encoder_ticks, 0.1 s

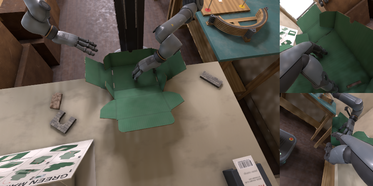R joints -35 96 10 121 128 -48 -77, 356 -343 882, 1 5 -100, 22 97 5, 50, tips 35 80 94, 33 142 97, 6 151 103, -21 140 103. L joints 29 22 -40 94 60 -70 -40, 516 -17 817, 1 -3 -100, -7 100 -3, 94, tips 17 8 123, 29 -102 125, 6 -103 124, -18 -103 121. Torso joints 676. Base. Camera 986 -140 1520, -45 9 -89, 19 98 1
1647,3137,2165,3429,3499,1496,1166,50,35,80,94,33,142,97,6,151,103,-21,140,103,2378,2298,1596,3123,2728,1248,1593,94,17,8,123,29,-102,125,6,-103,124,-18,-103,121,676,0,0,2048

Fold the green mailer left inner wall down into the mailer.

1765,3144,2085,3450,3498,1485,1206,70,17,17,124,30,114,119,6,97,124,-17,96,121,2383,2294,1590,3103,2729,1245,1590,79,18,5,123,29,-103,124,6,-100,126,-17,-103,121,676,0,0,2048
